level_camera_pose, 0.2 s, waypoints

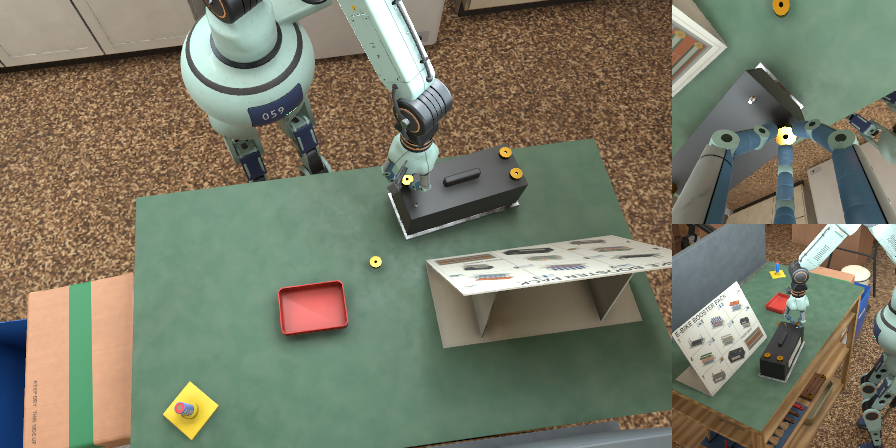R 122 967 515, 1 100 0, -54 0 84, 20, tips 0 -17 146, 17 9 147, -14 10 146. Base. Camera 1097, -3 92 39, 100 3 0
R531742379501600500446500584020t500500500i500500500m500500500 B500500500

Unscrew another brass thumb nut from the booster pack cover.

R531739379501600500456500590005t500507497i489495495m508496496
